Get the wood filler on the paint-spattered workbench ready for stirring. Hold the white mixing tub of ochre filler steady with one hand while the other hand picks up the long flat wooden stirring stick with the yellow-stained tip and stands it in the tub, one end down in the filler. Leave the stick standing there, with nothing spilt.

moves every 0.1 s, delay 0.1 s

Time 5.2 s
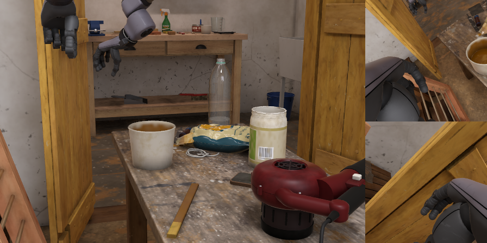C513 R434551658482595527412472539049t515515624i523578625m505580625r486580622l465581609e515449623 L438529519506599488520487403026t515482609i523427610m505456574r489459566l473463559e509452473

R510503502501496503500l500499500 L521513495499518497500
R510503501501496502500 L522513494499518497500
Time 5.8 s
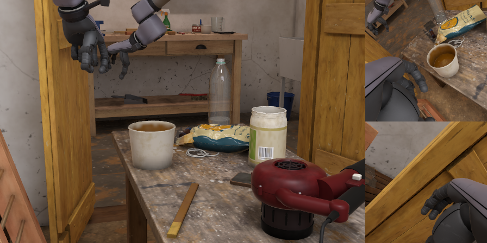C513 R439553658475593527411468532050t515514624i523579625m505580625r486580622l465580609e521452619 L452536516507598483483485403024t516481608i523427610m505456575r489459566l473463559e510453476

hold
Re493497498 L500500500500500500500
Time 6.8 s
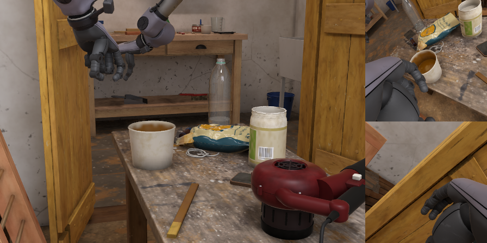C513 R445554654468591527409463518050t515514624i523579625m505580625r486580622l465580609e523453615 L460542513505598480458484411024t516481608i523427610m505456575r489459566l473463559e513455481

R516503478502488502500 L523513495499518498500
R518503473502487502500 L522513495498518497500
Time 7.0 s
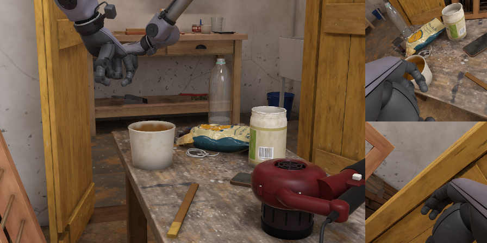C513 R448554650465590525408462510050t515514624i523579625m505580625r486580622l465580609e527455613 L465545512503598479446484417024t516481608i523427610m505456575r489459566l473463559e514456484

R520504468501485502500 L523513495498518497500
R522504464500484501500 L523513495498517498500
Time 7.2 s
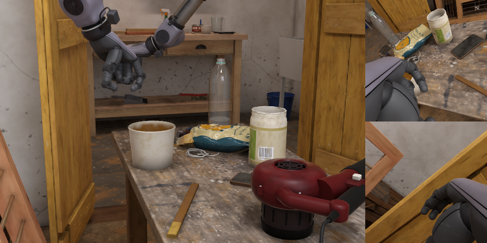C513 R451555645463590523408461503050t515514624i523579625m505580625r486580622l465580609e533457610 L469547511503597478438485423024t516481608i523427610m505456575r489459566l473463559e516457487

R523503460500483501500 L524514494498518498500
R525501456500481501500 L524514494498518498500
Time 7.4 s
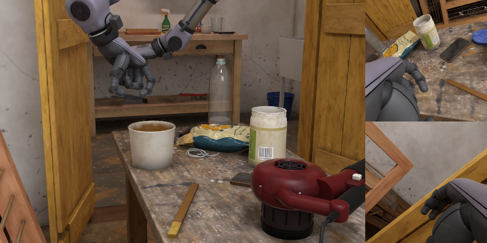C513 R456556634459590518409461489050t515514624i523579625m505580625r486580622l465580609e540459607 L475550510501597476426485434024t516481608i523427610m505456575r489459566l473463559e518457490

R525498454499480502500 L525514494498518497500
R525495453498480502500 L525514494498518497500
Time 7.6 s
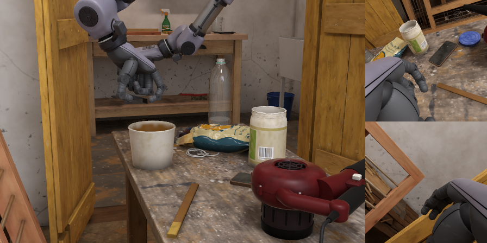C513 R460556627457589513411460479050t515514624i523579625m505580625r486580622l465580609e546460605 L478553509500597475420485442024t516481608i523427610m505456575r489459566l473463559e520458494

R524492452497480501500 L525514494498518497500
R523489452496481501500 L525514494498518497500
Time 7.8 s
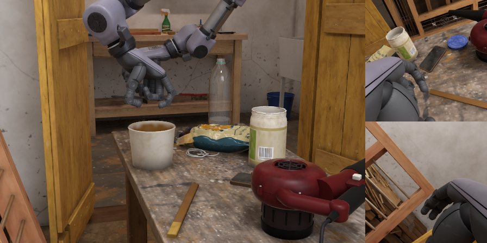C513 R467554614455589504416459465050t515514624i523579625m505580625r486580622l465580609e553461602 L485556507498597474411487456024t516481608i523427610m505456575r489459566l473463559e522458497

R523487453496481500500 L525514494499518497500
R524485455496481499500 L524514493499517497500
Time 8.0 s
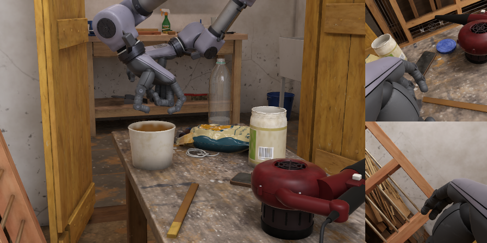C513 R472551604455589496421458455050t515514624i523579625m505580625r486580622l465580609e559460599 L490559506497596474406489468024t516481608i523427610m505456575r489459566l473463559e524458500

R525483456496480498500 L524513493499517497500
R526482460496481496500 L522511495499516497500
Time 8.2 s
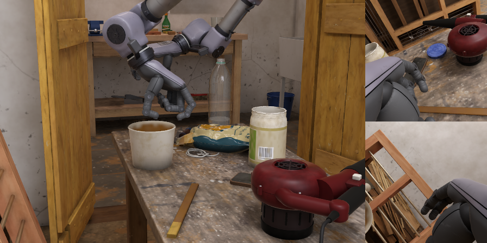C513 R476549596457590489426458448050t515514624i523579625m505580625r486580622l465580609e565460596 L494562505496596474403490478024t516481608i523427610m505456575r489459566l473463559e526458503

R525483466496483494500 L519509497500514497500
R524486472497486493500 L516507498500512497500
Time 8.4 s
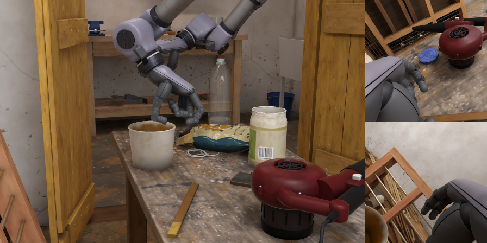C513 R482545588463591482432460439050t515514624i523579625m505580625r486580622l465580609e570459593 L499564504496596474401492489024t516481608i523427610m505456575r489459566l473463559e528458505

R519490481499490494500 L511505498500509498500
R513494488499493496500 L507503499500505499500
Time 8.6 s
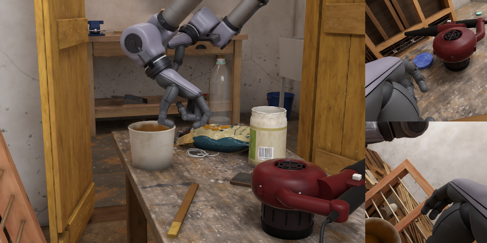C513 R488542582470593477436463433050t515514624i523579625m505580625r486580622l465580609e573458592 L502565503495597474400495498024t516481608i523427610m505456575r489459566l473463559e528458507

R507497494499496498500 L504502500500503500500
R503499498
